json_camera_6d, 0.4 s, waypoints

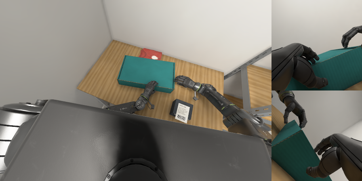R 319 -64 700, -53 -22 82, -71 -41 -57, 40, tips 12 13 104, 17 65 105, 4 66 105, -11 66 103, -23 68 92. L 151 -23 684, 61 -20 77, -14 93 35, 47, tips 12 -10 105, 18 -69 105, 3 -69 105, -11 -70 102, -23 -71 91. Base. Camera 1491, 0 -41 -91
{"right": {"position": [0.319, -0.064, 0.700], "rotation": [-0.463, 0.884, -0.060, -0.709, -0.410, -0.575], "gripper": 0.040, "thumb": [0.012, 0.013, 0.104], "index": [0.017, 0.065, 0.105], "middle": [0.004, 0.066, 0.105], "ring": [-0.011, 0.066, 0.103], "little": [-0.023, 0.068, 0.092]}, "left": {"position": [0.151, -0.023, 0.684], "rotation": [0.783, 0.320, -0.534, -0.142, 0.927, 0.348], "gripper": 0.047, "thumb": [0.012, -0.010, 0.105], "index": [0.018, -0.069, 0.105], "middle": [0.003, -0.069, 0.105], "ring": [-0.011, -0.070, 0.102], "little": [-0.023, -0.071, 0.091]}, "base": [0.000, 0.000, 0.000]}

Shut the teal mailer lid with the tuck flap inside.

{"right": {"position": [0.321, -0.066, 0.694], "rotation": [-0.461, 0.885, -0.060, -0.712, -0.410, -0.570], "gripper": 0.036, "thumb": [0.013, 0.012, 0.104], "index": [0.018, 0.058, 0.104], "middle": [0.004, 0.066, 0.105], "ring": [-0.011, 0.066, 0.103], "little": [-0.023, 0.068, 0.092]}, "left": {"position": [0.151, -0.027, 0.680], "rotation": [0.783, 0.315, -0.537, -0.141, 0.930, 0.340], "gripper": 0.047, "thumb": [0.012, -0.010, 0.105], "index": [0.018, -0.069, 0.105], "middle": [0.003, -0.069, 0.105], "ring": [-0.011, -0.065, 0.102], "little": [-0.023, -0.071, 0.091]}, "base": [0.000, 0.000, 0.000]}
